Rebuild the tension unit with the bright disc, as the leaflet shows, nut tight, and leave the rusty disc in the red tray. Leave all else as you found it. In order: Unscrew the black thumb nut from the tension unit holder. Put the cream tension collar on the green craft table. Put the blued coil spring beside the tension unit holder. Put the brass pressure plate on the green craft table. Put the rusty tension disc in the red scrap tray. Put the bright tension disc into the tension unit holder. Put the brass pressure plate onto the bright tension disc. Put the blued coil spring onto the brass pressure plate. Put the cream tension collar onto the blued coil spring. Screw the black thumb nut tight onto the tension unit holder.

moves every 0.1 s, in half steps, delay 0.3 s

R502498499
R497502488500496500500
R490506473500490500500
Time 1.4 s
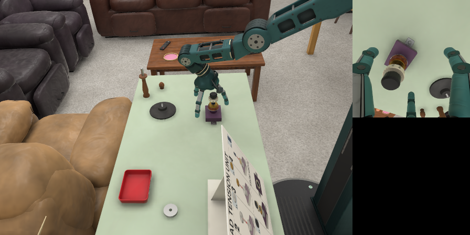C541 R517691490499600500400499501148t500416653i573542653m427542653e558609471

R483512449499480503500
R477514426499470506500
R477518407498458508500
R476518403498448511500
R485518409496440515500
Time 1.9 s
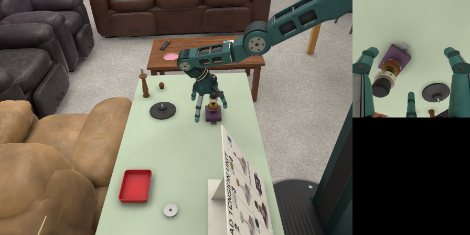C541 R514692482498600500401498490148t500416653i573542653m427542653e557609468

R499510422491436518500
R512502432486436519500
R528492441481444522500
R540486445476452525500
R556480444472460526500
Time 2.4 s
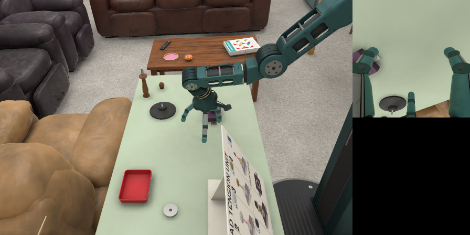C541 R511696457487598489423483438148t500416653i573542653m427542653e570626451

R567476441467470527500
R578474441465482523500
R583474440467492519500
R585474436471502517500
R585474432477510515500
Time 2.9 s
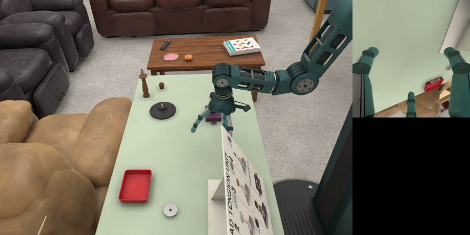C541 R526690441473587459454451426148t500416653i573542653m427542653e599641451

R583474430482518512500
R581476427485522510500
R581476423488524508500
R577476420492524506500
R572478416492522503500
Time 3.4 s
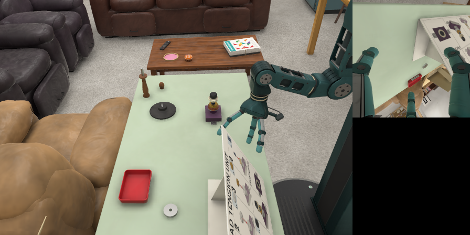C541 R548683422457573448455432442148t500416653i573542653m427542653e628645451

R567482413494518502500
R562486409495512503500
R559488404495506503500
R553490403495498503500
R546494407495494503500
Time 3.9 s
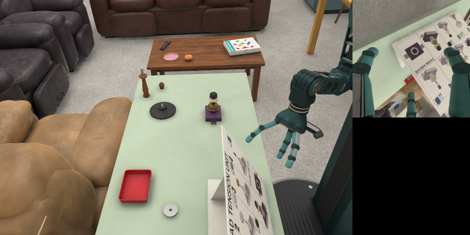C541 R567677400444569453448427455148t500416653i573542653m427542653e637644461

R536496424495494503500
R523496444495494503500
R512498468
hold
hold
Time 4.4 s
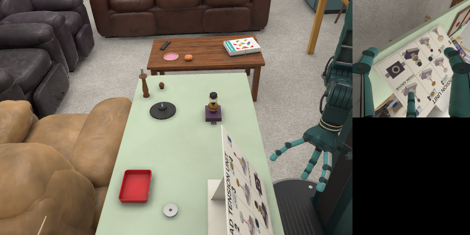C541 R578675380443565450451424456148t500416653i573542653m427542653e629645459

hold
hold
R496502515500514500500t500503500i497498500m503498500
R489502531502532499500t500509500i492496500m508496500
R482504553502552499500t500512500i490494500m510494500
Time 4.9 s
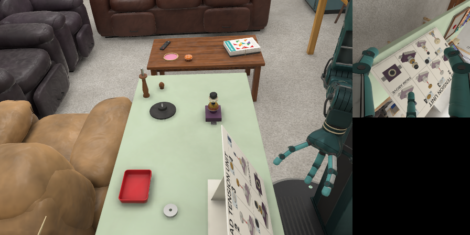C541 R579675377443564449452424457148t500416653i573542653m427542653e628645457

R476504569501568497500t500510500i490494500m509495500
R473504583502576499500t500508500i491495500m509495500
R472504588500578500500t500505500i491495500m509495500
R471504591499574503500t500505500i491495500m509495500
R469504595501570504500t500506500i491495500m509495500
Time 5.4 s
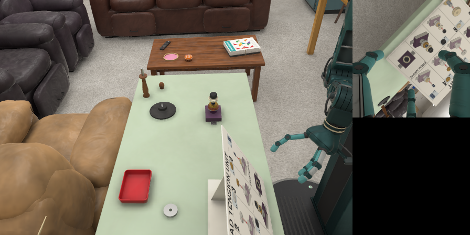C541 R573676393427566482436425484124t500429653i560535653m439535653e629645459

R467504599502564503500t500507500i490494500m510495500
R465506600502560503500t500508500i490494500m510494500
R461506598502556503500t500508500i490494500m510494500
R455506595502556503500t500508500i490494500m510494500
R445508591502558503500t500508500i490494500m510494500
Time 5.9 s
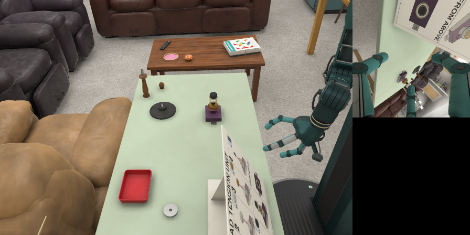C541 R565677420429564529441423524096t500439653i547527653m453527653e632645460

R438508587501560502500t500508500i489494500m511494500
R430508582497564499500t500510500i489494500m511494500
R425508579496568498500t500512500i495497500m505497500
R420504575493574497500t500512500i495497500m505497500
R418498571489578498500t500513500
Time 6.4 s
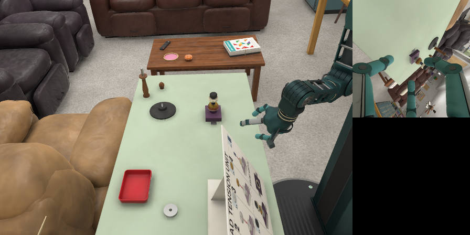C541 R553679443450563560460422548068t500450653i533519653m466520653e630645453

R417492570484582498500t500504499i494496498m506496498
R419486570478584500500t500512496i483490493m518490493
R421480569474586505500t500503500i500500499m501500500
R423476568473586510500t500508498i494496498m506496498
R427474567472586516500t500498502i509505503m491505503
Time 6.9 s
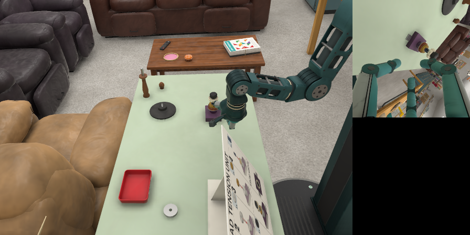C541 R533680463502570571502429570046t500465652i525515652m474515652e600642445

R432472567471588522500
R433470566474588527500
R435470565479586530500i503502501
R439470560486582533500
R446474553490576533500
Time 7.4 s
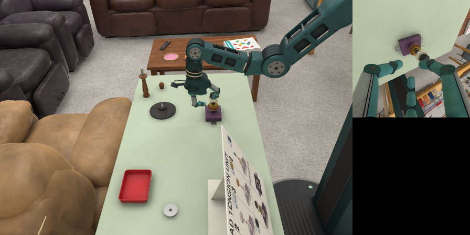C541 R513673482537589528571454553043t500469652i526515652m474515652e568623462

R461480538496558527500
R473486525498538518500
R488494511499520510500
hold
R499502498
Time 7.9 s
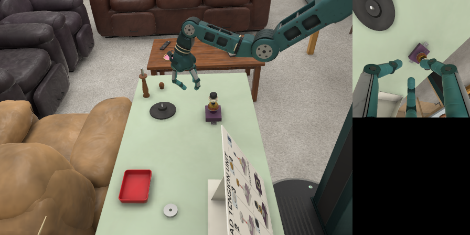C541 R500667494522598501597478504045t500469653i527515652m474515652e566618472

hold
R500500500
B499500500
B491500500
B476500500
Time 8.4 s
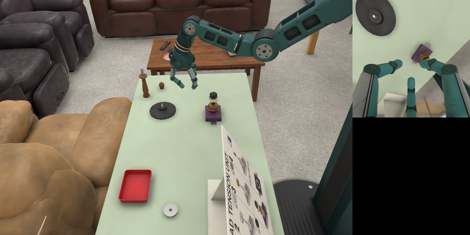C541 R499667494521598500598479501045t500469653i527515652m474515652e566618472

B460500500
B452500499
B453500499
B461500500
B476500500
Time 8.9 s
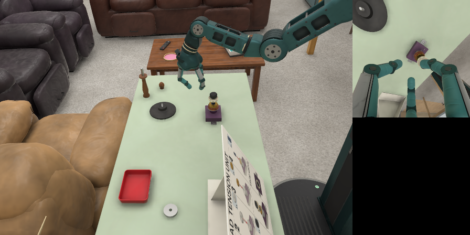C541 R513667494521598500598479501045t500469653i527515652m474515652e580618472

hold
hold
hold
hold
hold
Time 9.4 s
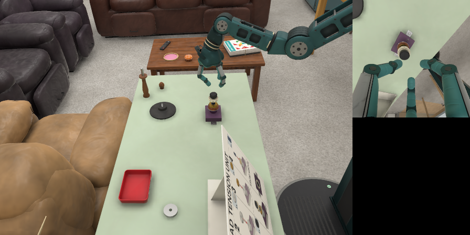C541 R526666494520598500598480501045t500469653i527515652m474515652e592618472

hold
hold
hold
hold
hold
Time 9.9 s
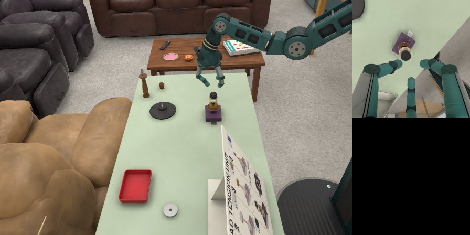C541 R526666494520598500598480501045t500469653i527515652m474515652e591618472

R500510500499508498500
R497524502501514497500
R492536503499518496500
R491542504499516496500
R494542502501510497500
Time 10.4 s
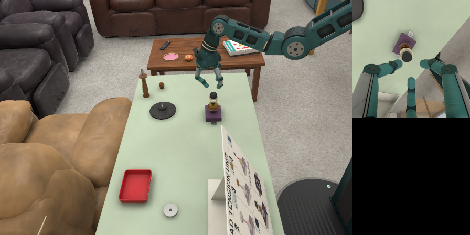C541 R525669494522598499597478496045t500469653i527515652m474515652e591617472

R498538501
R500532500501502502500
R502526499
R502516499
hold
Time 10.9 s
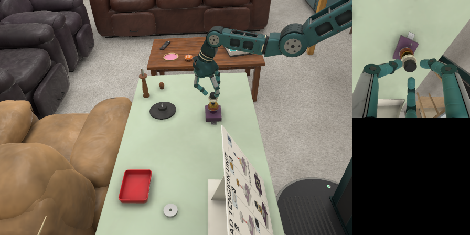C541 R523679494524597497596476488045t500469653i527515652m474515652e589615472

hold
hold
R500498500500498500500t500503500i498499500m502499500
R498498501499494498500t500505500i496498500m504498500
R498498501499492498500t500505500
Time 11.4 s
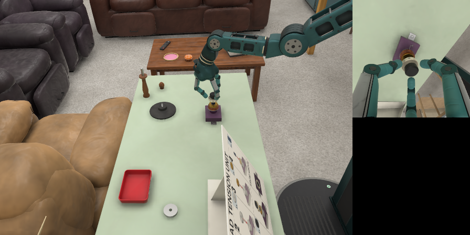C541 R523682494524597497596476488045t500469653i527515652m474515652e589615472

R498500501500490500500t500505500i496498500m504498500
R500502500500482500500t500505500i496498500m504498500
R502500499500470500500t500505500i496498500m504498500
R503498498500436500500t500505500i496498500m499500500
R503500498500402500500t500505500i496498500
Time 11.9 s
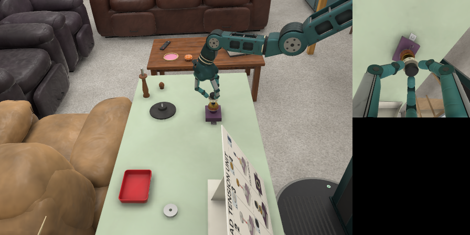C541 R523682494525597499597475497034t500476653i522513652m477513652e588614472

R501500497500384500500t500501500i496498500
R503502498500380500500t500500499i496498500
R505502497499380498500i498499500
R507500496497382499500t500511496i492496496m509495496
R508500497499380498500t500519492i485491491m518489491
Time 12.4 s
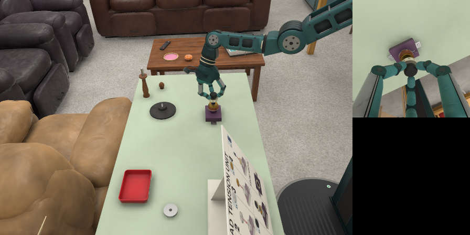C541 R523682494516597519566475571030t500478653i517510653m476514653e587612474

R508498502499380498500t500524489i478487486m524486487
R508498504499382498500
R507498507502382499500
R507498510502382499500
R503498512502382499500m523486488
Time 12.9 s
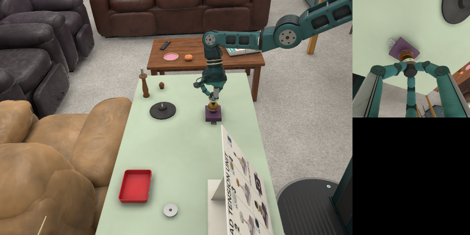C541 R523682493491597522467476591026t500479653i515509652m478513652e583607475

R502498513503382501500
R500496514504380502500
R497496514504380502500
R494498516504380502500
R491498516504382502500t500521490i479487487m522486488
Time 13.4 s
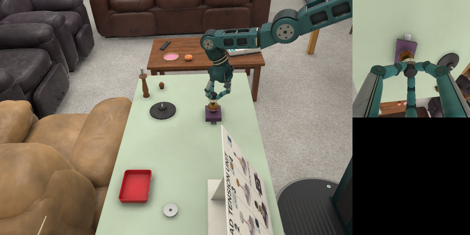C541 R524682493476597501404476513026t500480653i516509652m478513652e581604474

R489496512503380505500i479487487m522486488
R486498512503380505500i479487486m522485487
R485498510503380505500i479487486m522485487
R486496507502380506500i479487486m522485487
R484498506501380504500i479487486m522485487
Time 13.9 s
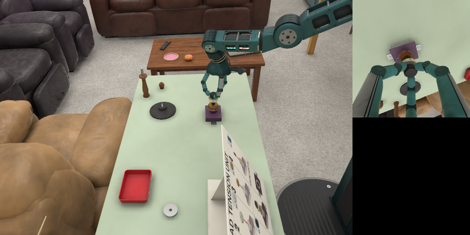C541 R525682494488597479444476421026t500480653i516509652m478513652e583608472

R485498503501380504500i480487486m522485487
R486498500499380506500i479487486m522485487
R486498497499380506500i479487486m522485487
R488498496498388504500i480487487m522485488
R489498495498430504500i480487486m522485487
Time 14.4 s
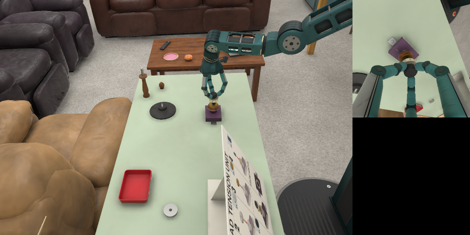C541 R525681495513597478545475414026t500480653i516509652m478513652e587613471

R492498496499474503500i480487486m522484487
R492498496499496503500i480486486m522484487
Ri480486486m522484487
Rt500516493i484489491m517488491
R494496494498502501500t500505498i494496497m506496498
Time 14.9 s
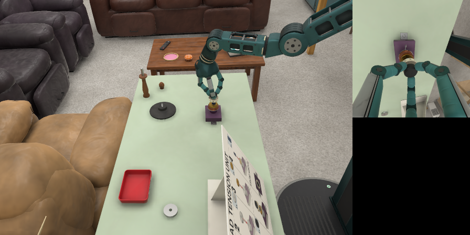C541 R524682495522597488583475449026t500480653i516509652m478513652e588614472

R494496494498506501500t500499500i501500500m499500500
R493498497499514503500t500499500
R495498496501528502500t500498500i501501500m498501500
R498498497500564500500t500498500i501500499m498501500
R499498498500600500500t500496500i502501499m497502500
R499500503501618502500m499501500
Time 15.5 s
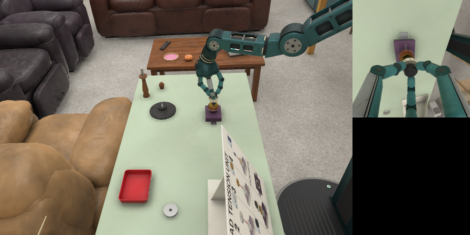C541 R524681495520597486579476444030t500478653i518511653m477513652e588615471

R499500503503622501500m501500500
R501498502502622499500i500500499m503498499
R500498500502622499500m503498500
R502500499502622499500
R502498499502620499500
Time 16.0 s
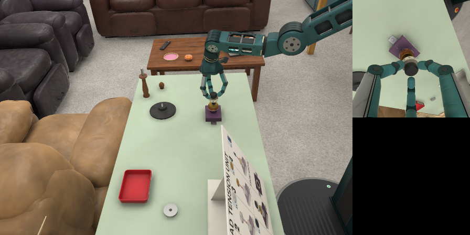C541 R524681494503597475513475404036t500474653i521512652m475515652e586613471

R502498499502620499500i499499500
R502498499500620500500
R503500498500620500500
R501500497500620500500
R498500497500620500500t500501499
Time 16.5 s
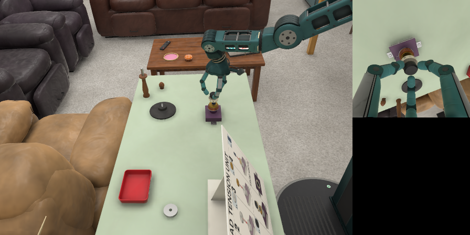C541 R524681494480597486420476446034t500474653i521512651m478513652e582607473

R498500497499620498500
R499500498499620498500
R497498499500620500500
R497500499500620500500t500502500
R497500499501620502500t500501500
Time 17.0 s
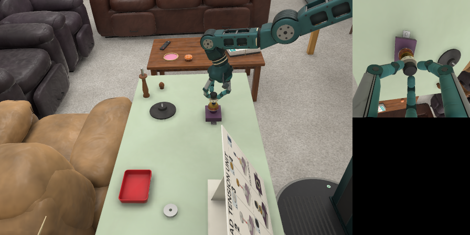C541 R524681494481597514421476557034t500473653i520512651m478513652e581603475

R498500501501620502500
R497502502498620501500
R497502502498620501500t500499500i502501501
R497500502500620500500m499500500
R498500501501620502500
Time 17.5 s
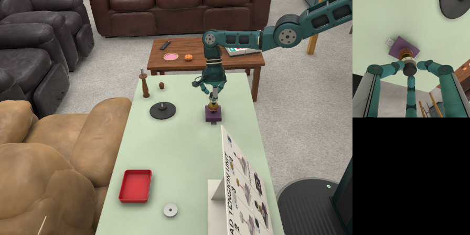C541 R523681494504597525515475596033t500474652i520512651m478513652e585609475

R498500501501620502500t500499500
R501502502500620500500
R499500503500612500500
R498500501501572502500
hold
